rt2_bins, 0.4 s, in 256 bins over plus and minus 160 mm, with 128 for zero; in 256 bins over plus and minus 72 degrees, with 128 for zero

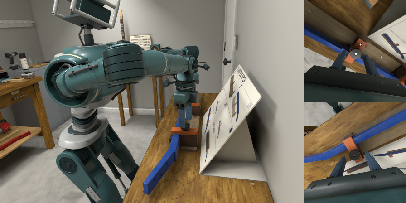R 422 -126 992, 0 0 -100, 32 95 0, 59. L 440 157 990, -1 0 -100, 27 -96 0, 53. Base. Camera 445 -836 1338, -19 92 -35, 98 17 -7

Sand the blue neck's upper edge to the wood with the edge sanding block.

0 154 153 152 128 128 179 110 101 179 153 128 128 128 131 128 128 128
